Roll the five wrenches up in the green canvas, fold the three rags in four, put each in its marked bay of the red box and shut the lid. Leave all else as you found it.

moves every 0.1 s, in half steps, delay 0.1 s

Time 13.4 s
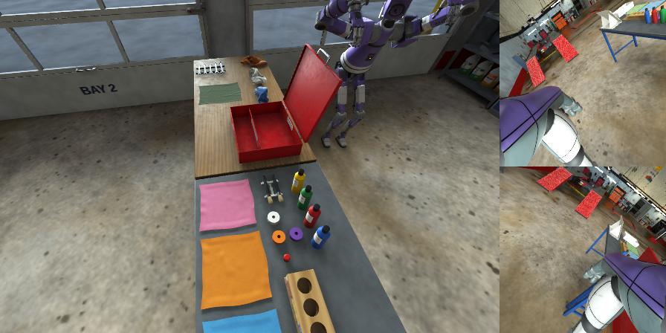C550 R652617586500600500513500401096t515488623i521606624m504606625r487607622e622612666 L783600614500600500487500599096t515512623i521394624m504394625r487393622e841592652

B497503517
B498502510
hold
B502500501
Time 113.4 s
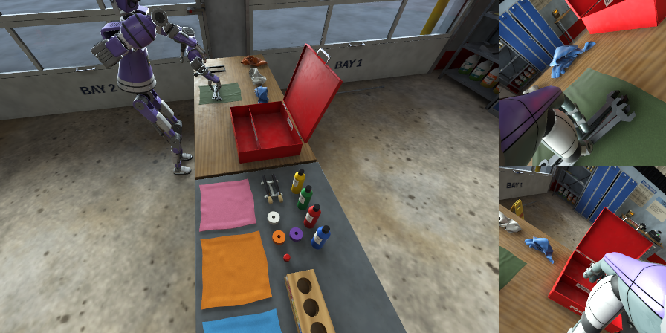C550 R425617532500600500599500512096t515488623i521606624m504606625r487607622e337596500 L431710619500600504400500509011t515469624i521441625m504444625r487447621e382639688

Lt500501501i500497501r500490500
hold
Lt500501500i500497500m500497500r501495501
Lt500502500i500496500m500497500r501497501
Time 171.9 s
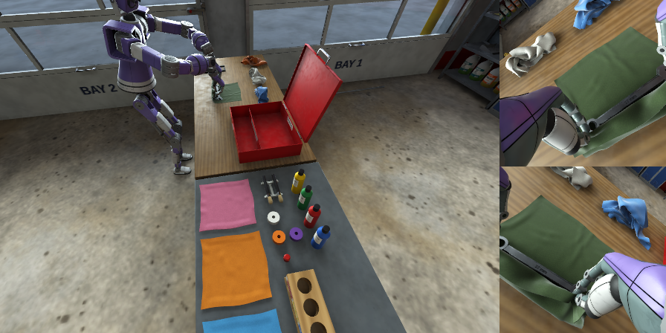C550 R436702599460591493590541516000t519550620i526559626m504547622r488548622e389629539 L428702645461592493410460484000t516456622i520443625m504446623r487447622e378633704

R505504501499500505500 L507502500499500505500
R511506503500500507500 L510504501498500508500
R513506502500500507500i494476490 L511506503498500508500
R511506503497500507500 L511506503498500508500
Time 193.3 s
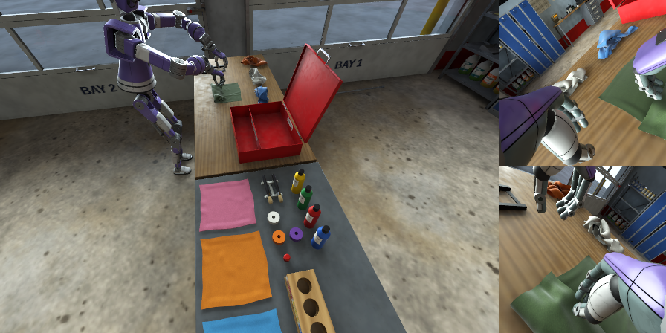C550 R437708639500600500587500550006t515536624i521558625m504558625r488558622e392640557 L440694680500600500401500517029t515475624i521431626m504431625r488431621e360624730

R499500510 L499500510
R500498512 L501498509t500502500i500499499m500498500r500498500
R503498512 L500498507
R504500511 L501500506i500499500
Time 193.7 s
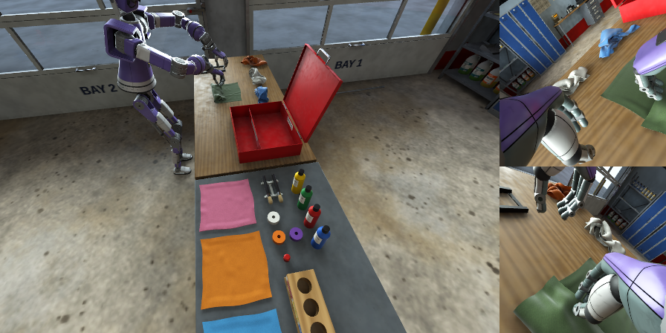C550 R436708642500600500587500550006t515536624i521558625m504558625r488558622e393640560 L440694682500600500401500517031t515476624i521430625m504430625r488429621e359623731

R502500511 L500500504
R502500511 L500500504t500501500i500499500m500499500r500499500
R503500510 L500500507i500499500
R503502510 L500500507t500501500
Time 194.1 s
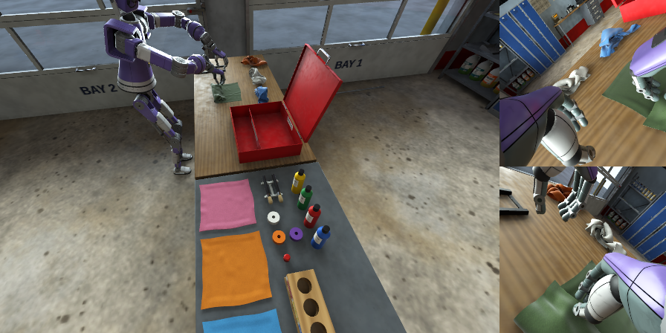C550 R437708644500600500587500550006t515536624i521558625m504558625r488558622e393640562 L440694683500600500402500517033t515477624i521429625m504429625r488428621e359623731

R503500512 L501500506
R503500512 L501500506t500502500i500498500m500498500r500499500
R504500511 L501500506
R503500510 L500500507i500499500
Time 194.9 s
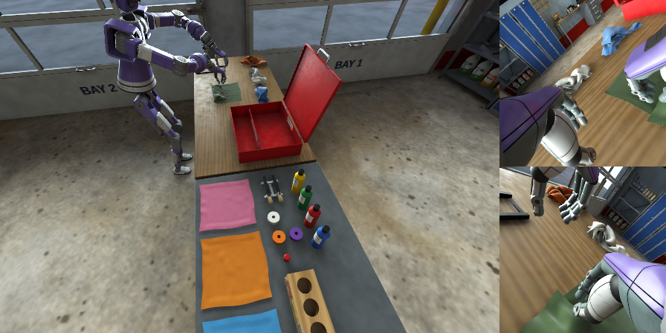C550 R438708649500600500587500550006t515536624i521558625m504558625r488558622e394641567 L440694686500600500401500517039t515480624i521426625m503426625r488426621e358623732

R504500511 L501500506
hold
R500500504
hold
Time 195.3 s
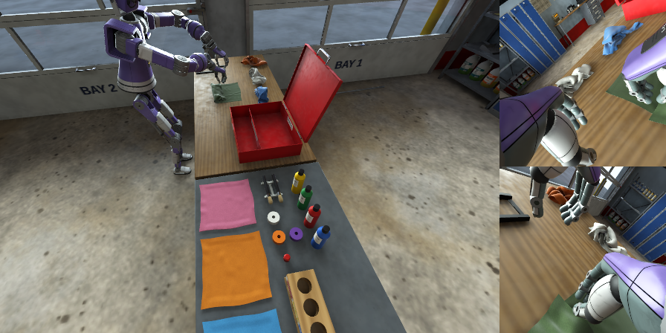C550 R439708651500600500587500550006t515536624i521558625m504558625r488558622e394641569 L440694687500600500401500517040t515481624i521426625m503426625r488425621e357623732

R500500500
Rt500499500i500501500m500501500r500502500
R499494494t500496500i500504500m500504500r500504500
R497486488t500498500i500501500m500501500r500501500
R495480484t500494500i500505500m500505500r500505500e505482481 L500500500
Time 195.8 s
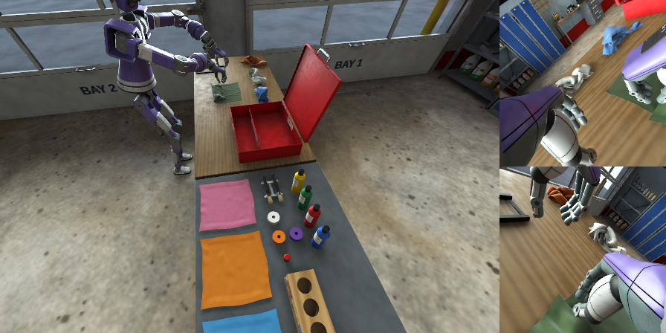C550 R439708651500600500587500550009t515535624i521559625m504559625r488559622e394641569 L440694687500600500401500517040t515481624i521426625m503426625r488425621e357623732

R494480483t500497500i500503500m500503500r500503500
R495480484499498503500t500494500i500506500m500506500r500506500
R495478484
R497484483500502500500t500495500i500505500m500505500r500505500
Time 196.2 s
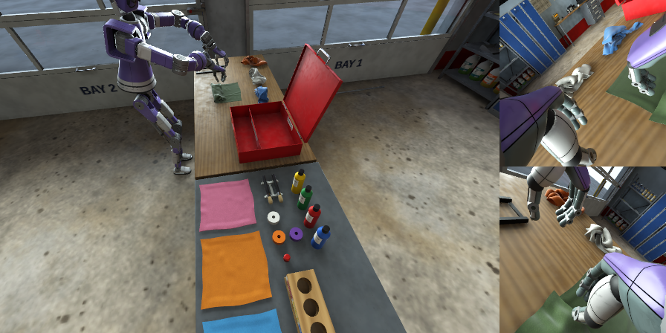C550 R438703647500600500586500551019t515530624i521564625m504564625r488564622e395637564 L440694687500600500401500517040t515481624i521426625m503426625r488425621e357623732

R496494481500506500500t500496500i500504500m500504500r500504500
R496498481500510500500t500495500i500505500m500505500r500505500
R498500480500510500500t500495500i500505500m500505500r500505500
R498502480500510500500t500495500i500505500m500505500r500505500
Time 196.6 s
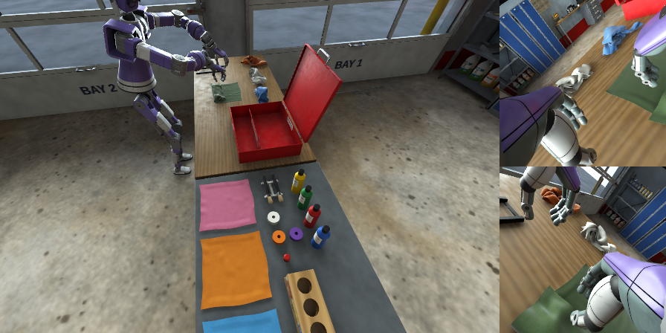C550 R437701644500600500588500548029t515525624i521569625m504569625r488569622e394637560 L440694687500600500401500517040t515481624i521426625m503426625r488425621e357623732

R497500479500508500500t500496500i500504500m500505500r500505500
R496500481500508500500t500495500i500504500m500504500r500504500
R498500480500510500500i500504500m500504500r500504500
R496500481500510500500t500495500i500505500m500504500r500504500
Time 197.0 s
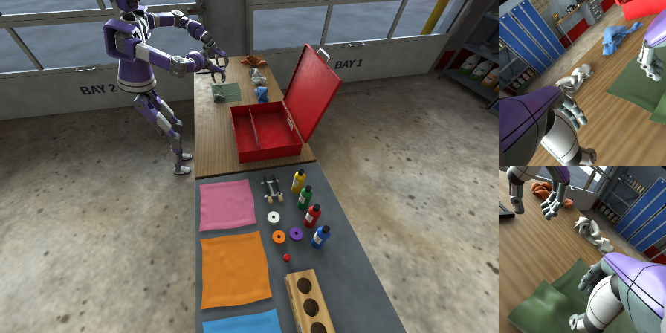C550 R436701639500600500591500541042t515519624i521575625m504576625r488576622e393637557 L440694687500600500401500517040t515481624i521426625m503426625r488425621e357623732

R496500481500508500500m500505500r500504500
R498500480500508500500t500495500i500504500m500504500r500504500
R498500480499510498500t500496500m500504500r500504500
R496502481499510498500t500495500i500504500m500504500r500505500
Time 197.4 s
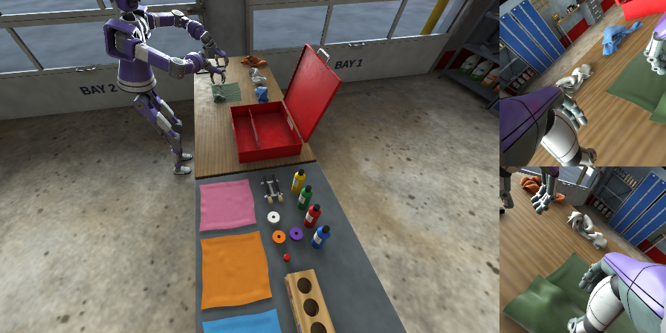C550 R436701634500600500594500534052t515514624i521581625m504581625r488581622e392638554 L440694687500600500401500517040t515481624i521426625m503426625r488425621e357623732

R495502480500508500500t500495500m500504500
R497500479500508500500t500495500i500505500m500504500r500504499
R498500480500510500500t500496500m500503500r500502500e497494488
R498500480500510500500t501496500i500505500m500504500r500504500
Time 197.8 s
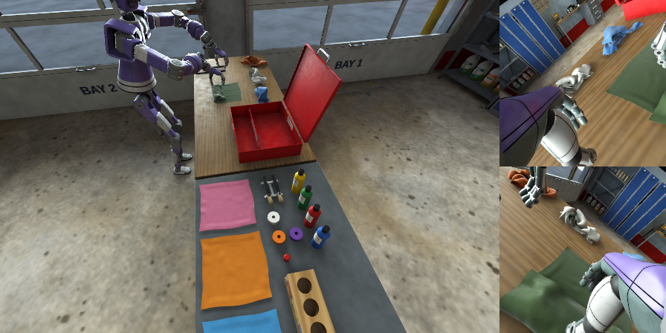C550 R435701630501600500596499528063t514508624i521585625m504586625r488586622e391639551 L440694687500600500401500517040t515481624i521426625m503426625r488425621e357623732

R498500480500508500500t501495500i500504500r500502500
R496502481500508500500i500504500m500504500r500505500
R496500481500510500500t500492500i500508500m500509500r500509500
R498506485t500488500i500512500m500513500r500511500
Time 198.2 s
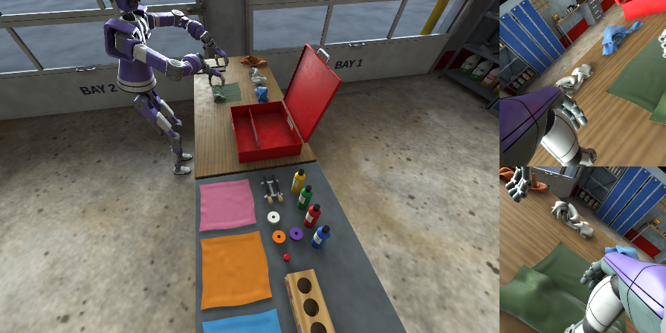C550 R434701626501600500598499521073t515503624i521591625m504590625r488590622e390638548 L440694687500600500401500517040t515481624i521426625m503426625r488425621e357623732

R499518494r500510500
R499526498
R499526498i500501500
R499526498
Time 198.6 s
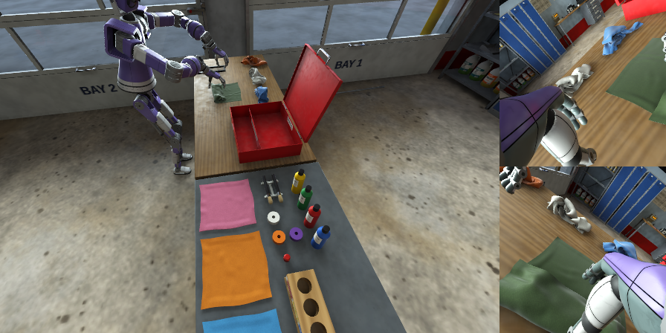C550 R434705624501600500598499518096t515491624i521603625m504603625r488603622e389640547 L440694687500600500401500517040t515481624i521426625m503426625r488425621e357623732

R499526498
R499520498
hold
R500502500
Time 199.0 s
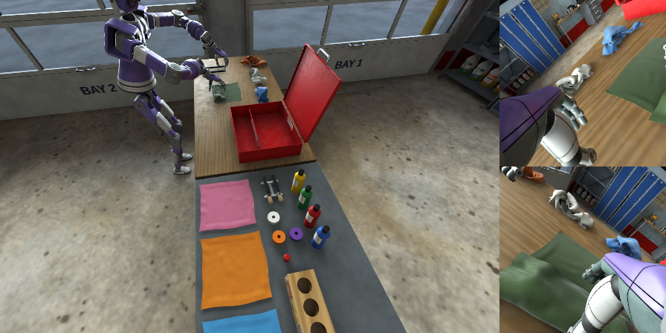C550 R434710623501600500598499518096t515491624i521603625m504603625r488603622e388643548 L440694687500600500401500517040t515481624i521426625m503426625r488425621e357623732

hold
hold
R500504500
R501510502500502500500
R503516501
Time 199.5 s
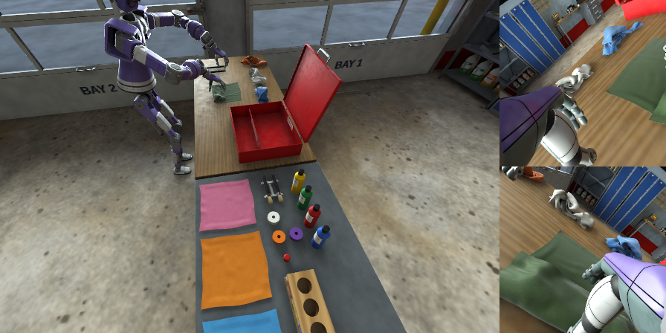C550 R434710623501600500598499518096t515491624i521603625m504603625r488603622e388643548 L440694687500600500401500517040t515481624i521426625m503426625r488425621e357623732

R503518501t500501500e501504506
R501512502499500498500t500503501r500498500e502500503
Rt500508502i500497501m500498500r500496500
R497500499t500503500i500499500m500497500r500499500
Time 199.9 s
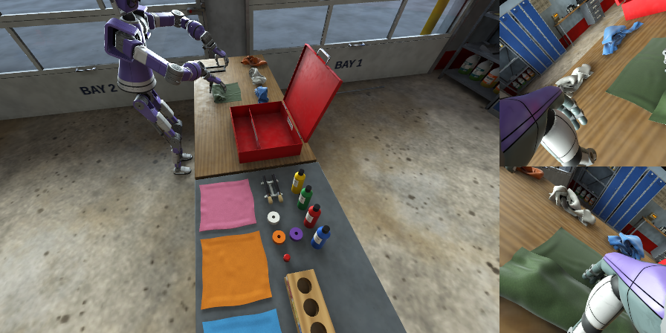C550 R434714624501600500598499517096t515492624i521603625m504603625r488603622e388644549 L440694687500600500401500517040t515481624i521426625m503426625r488425621e357623732

Rt500502500i500497500m500495500r500497500
R497502499t500501499m500495500r500496500
Ri500501499m500495500
R497500499t500503499i500498498m500495500r500496500
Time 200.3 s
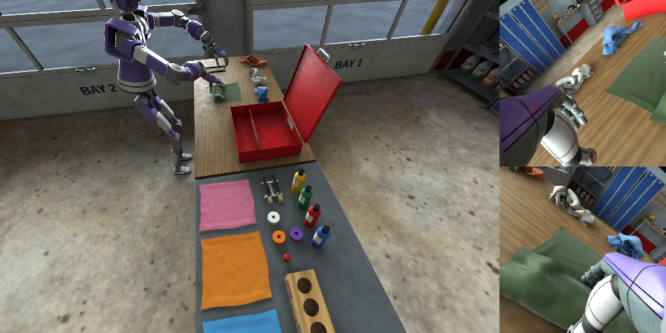C550 R434714623502600500598498517085t515497625i521596627m504598625r488599622e388644549 L440694687500600500401500517040t515481624i521426625m503426625r488425621e357623732

Rt500503501i500505499m500499500
R497500499t500511501i500500499m500497500r500496500
Rt499504500i500501499m500496500r500497500
R497500499t499501499i500493499m500495500r500496500
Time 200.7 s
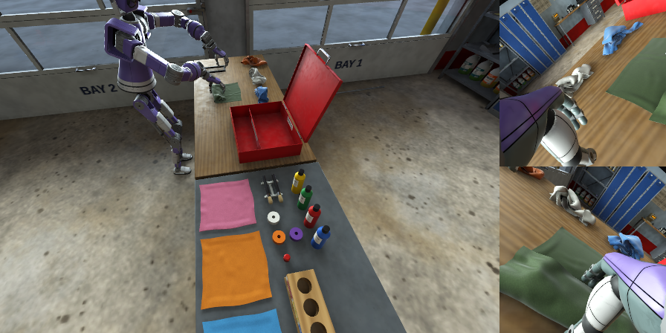C550 R433714623502600500598498517082t516500625i521598626m504595625r488595622e387644549 L440694687500600500401500517040t515481624i521426625m503426625r488425621e357623732

Rt500500499m500496500r500496500
R497500499t500503500i500498498m500495500r500496500
Rt500504500i500494499r500496500
Rt500505500i500497500m500495500r500496500
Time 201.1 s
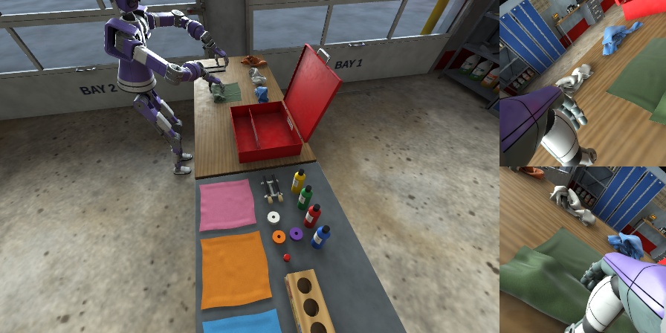C550 R433714623502600500598498517071t515505624i521591626m504589625r488590622e387644549 L440694687500600500401500517040t515481624i521426625m503426625r488425621e357623732

R497500499i500496500r500496500
Rt500504500i500496500m500496500r500496500
Rt500504500m500497500r500496500
R498500501t500504500i500496500m500495500r500495500
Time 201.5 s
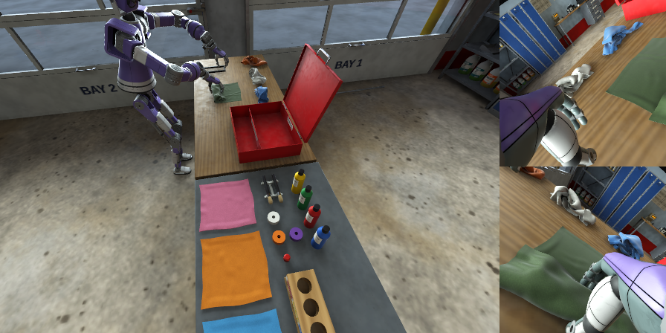C550 R432714623502600500598498517060t515510624i521586626m504583625r488584622e387645549 L440694687500600500401500517040t515481624i521426625m503426625r488425621e357623732

R497500499t500504500i500496500
R496500500t500504500i500495500m500495500r500495500
Rt500504500i500495500m500495500
R497500499t500504500i500495500m500494500r500495500
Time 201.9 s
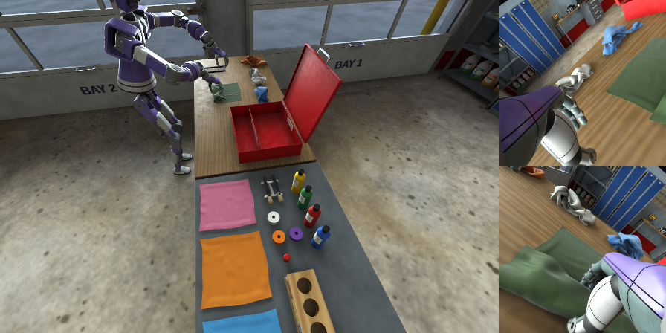C550 R432714623502600500598498517051t515515624i521581626m504581626r488580622e387645548 L440694687500600500401500517040t515481624i521426625m503426625r488425621e357623732

R497502499t500504500i500495500m500494500r500496500
R497502499t500504500i500494500m500494500r500495500
R496502500t500504500i500494500m500494500
Rt500505500
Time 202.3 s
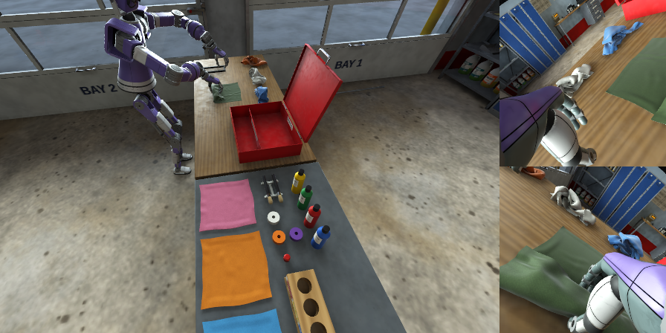C550 R431714623502600500598498518045t515516625i521576626m504576626r488575622e387645548 L440694687500600500401500517040t515481624i521426625m503426625r488425621e357623732

Rt500502499i500497499m500498499r500497499
Rt501512498i500492498m500495498r500494499
Rt501521496i500488498m500493498
Rt502525495i500485497m500492498
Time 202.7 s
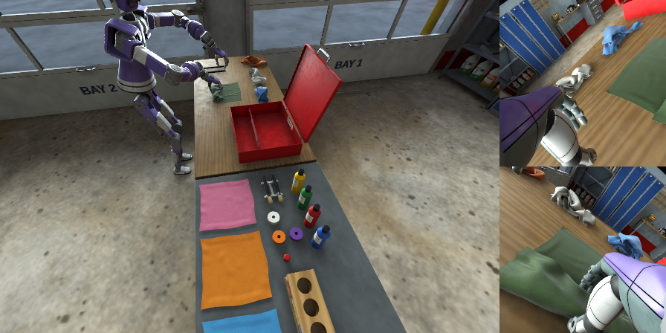C550 R431714623502600500598498518044t515515625i521575626m504575626r488573622e387645548 L440694687500600500401500517040t515481624i521426625m503426625r488425621e357623732

hold
R498508497r500497500
Rm501494499
R500500500500500500500r500496500
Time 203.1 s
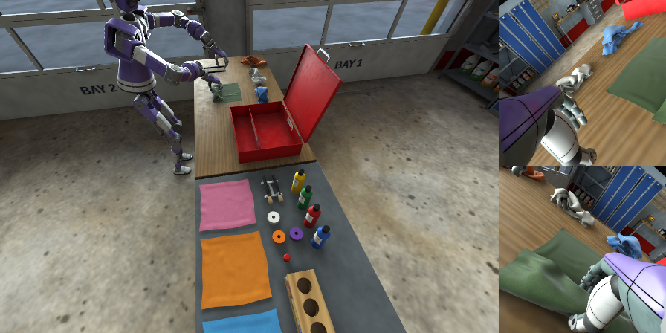C550 R431713623503600500598497518038t515519624i521572625m504572624r488570622e387645548 L440694687500600500401500517040t515481624i521426625m503426625r488425621e357623732

hold
Rt501523495m500494499
hold
hold
R500500500500500500500i500487497m500493498r500496499
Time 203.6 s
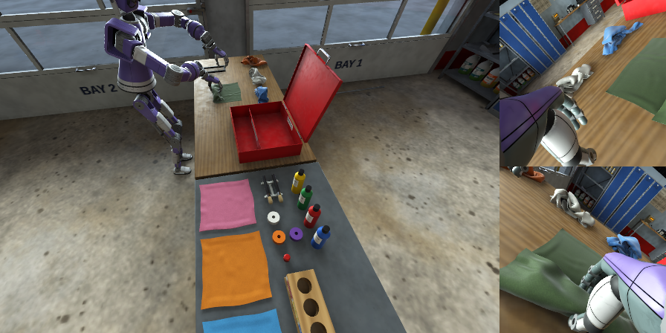C550 R431713623504600500598496518038t515519625i521572625m504571625r488570622e387645548 L440694687500600500401500517040t515481624i521426625m503426625r488425621e357623732

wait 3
R499504498499500503500m500494499
R498508497500502504500t501516497i500492499m500497500r500499499
Rt500504499i500501500m500503500r500506499
Rt500500499i500503500
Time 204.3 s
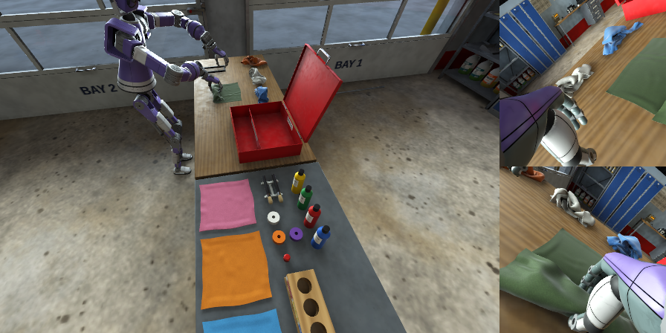C550 R431713623502600500598497517038t515519625i521572625m504572625r487570622e387645548 L440694687500600500401500517040t515481624i521426625m503426625r488425621e357623732

R499508498499500503500t500494500i500508500m500509501r500510500
Rt499497500i500504500m500505501r500503500
R499506498499500503500t500493500i500509500m500511501r500506500
R499500498i500505500m500508500 Lt500501500i500499500
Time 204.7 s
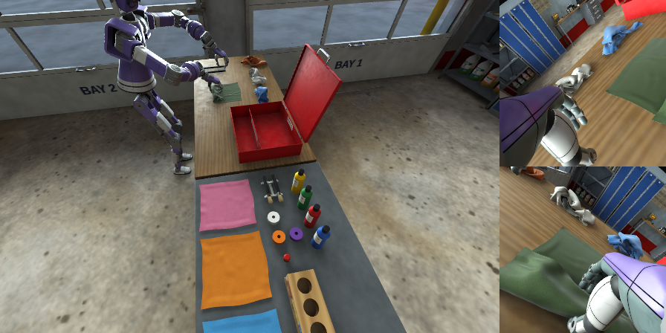C550 R431713623501600500598499517049t515516624i521579625m504579625r487578622e387645548 L440694687500600500401500517040t515481624i521426625m503426625r488425621e357623732

R502486499501500502500m500506500r500504500 L502498487500494500500
R503474498501500502500t500499500i500499500m500499500 L504500476500488500500i500499500m501499500r500499500
R504470495499500503500 L506502471500488500500
R505470497m500497500 L506500471500488500500t500501500i500499500m500498500r500498500
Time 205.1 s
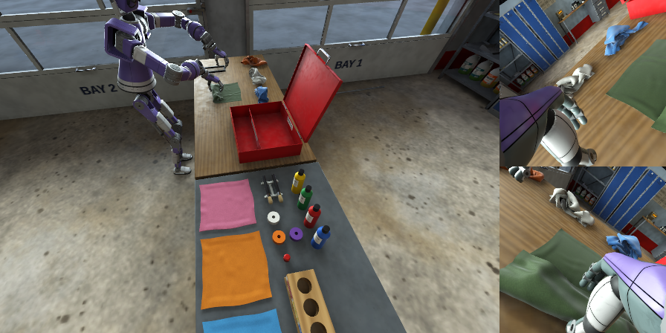C550 R431710623500600500599500517058t515511624i521583625m504585625r487583622e387643547 L441694683500600500401500512041t515481624i521425625m504425625r488425621e359624731

R505470497 L505500469500486500500
R509472495499500503500t500502500i500498500m500497500r500498500 L503500470500486500500
R526472493499502503500t500504500m500499500 L504500472500488500500
R546472491500504500500t500510500i500495500m500498500r500497500e512476504 L505500474500488500500
